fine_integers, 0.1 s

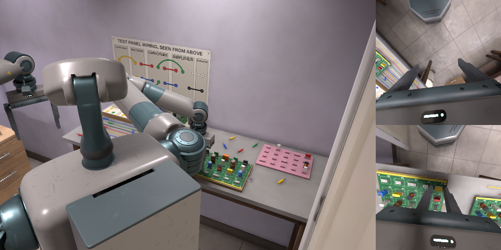R 314 -492 47, 0 -1 -100, 89 45 0, 37. L 623 28 254, 0 0 -100, 0 100 0, 128. Base. Camera -440 150 837, 68 -53 -51, -61 -80 2
31436,-49208,4671,16381,26745,-71,3664,62339,2831,25421,-5,-31396,-25,12800,0,0,0

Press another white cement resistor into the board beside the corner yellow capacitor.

31290,-49879,8229,16406,26756,-35,3664,62347,2839,25381,-4,-31381,-37,12800,-4,-6,-1
